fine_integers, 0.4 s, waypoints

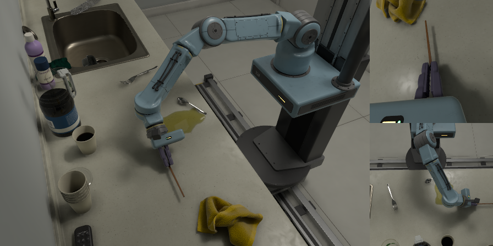R 731 276 31, -1 83 -56, 100 0 -2, 4. Camera 923 852 840, -28 -64 -72, -92 40 0
73086,27551,3136,-16366,-16163,-8447,360

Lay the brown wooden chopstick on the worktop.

73076,27578,2087,-16371,-16156,-8480,1660
